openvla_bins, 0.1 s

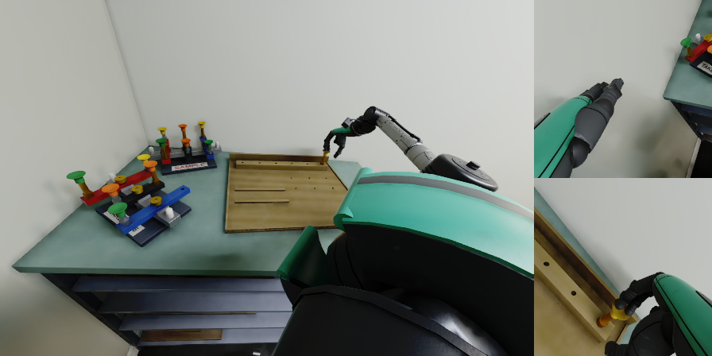R 281 -115 775, -14 77 62, -39 -62 68, 41, tips 15 18 125, 24 74 125, 6 75 125, -10 40 66, -21 39 60. L -355 62 44, -12 81 58, 81 41 -41, 29, tips 55 -104 74, 27 -143 97, 4 -154 102, -18 -145 97, -39 -121 88. Base. Head -55 31. Camera 1305, 11 -81 -58

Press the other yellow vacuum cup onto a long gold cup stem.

127 124 126 128 128 128 117 128 128 128 129 129 128 128 128 129 128 128 128 128 128 128 128 128 128 128 128 128 78 128 128 128 128 128 128 128 128 128 128 128 128 128 128 128 128 128 128 128 128
